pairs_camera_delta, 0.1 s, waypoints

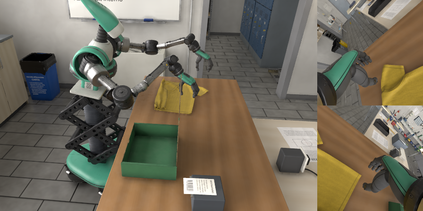R 166 -68 1478, -1 87 49, 98 10 -15, 54, tips 15 12 124, 21 81 125, 4 81 125, -13 82 122, -28 84 109. L 298 -241 1737, 0 87 50, -99 -9 14, 55, tips 14 -12 124, 21 -82 125, 4 -82 126, -13 -82 122, -28 -84 109. Base. Camera 1597, 1 -87 -49

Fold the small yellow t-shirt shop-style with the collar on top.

R: position x=+3 y=+4 z=+3 rotation rx=+0.0 ry=+0.0 rz=-0.1 grip=-4 thumb thumb_x=+0 thumb_y=+4 thumb_z=+0 index index_x=+0 index_y=-2 index_z=+0 middle middle_x=+0 middle_y=-2 middle_z=+0 ring ring_x=+0 ring_y=-1 ring_z=+0 little little_x=+0 little_y=-2 little_z=+0 | L: position x=+1 y=+8 z=+1 grip=-1 thumb thumb_x=+0 thumb_y=-1 thumb_z=+0 index index_x=+0 index_y=+0 index_z=+0 middle middle_x=+0 middle_y=+1 middle_z=+0 ring ring_x=+0 ring_y=+1 ring_z=+0 little little_x=+0 little_y=+1 little_z=+0 | base forward=+0 left=+0 turn_left=+0.0
